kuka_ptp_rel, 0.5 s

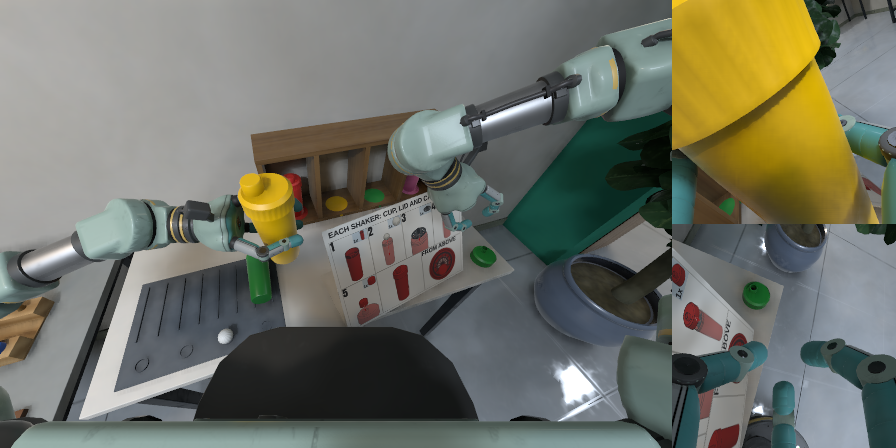R joints 123 27 -124 121 142 -132 -58, 435 -285 1110, 12 -70 -71, -99 -15 -1, 30, tips 0 -23 147, 20 11 147, -20 11 147. L joints 52 66 -55 136 139 -29 44, 358 71 1163, 10 -99 -9, -100 -10 -2, 43, tips 0 34 146, 22 -14 145, -23 -16 145. Torso joints 411. Base. Head 0 48. Camera 105 3 1444, 67 0 -75, 0 -100 0

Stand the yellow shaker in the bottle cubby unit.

R: PTP_REL {A1 0.09, A2 -0.24, A3 -0.02, A4 0.01, A5 0.16, A6 0.06, A7 0.12}
R: GRIP(29.8)
L: PTP_REL {A1 -0.35, A2 0.17, A3 0.34, A4 0.01, A5 0.44, A6 -0.14, A7 -0.39}
L: GRIP(28.5)
SET_base({forward 1.1, left -1.4, turn_left -15.51})
